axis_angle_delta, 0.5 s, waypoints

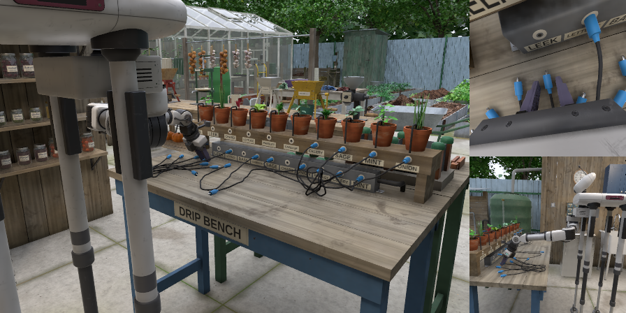R 788 364 16, 50 -2 -86, -5 -100 -1, 31. Base. Camera -272 -782 438, 71 65 -26, 67 -74 -1

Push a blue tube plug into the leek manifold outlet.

position: 0.0 0.0 0.0; gripper: 0.0
base: 0.0 0.0 0.0
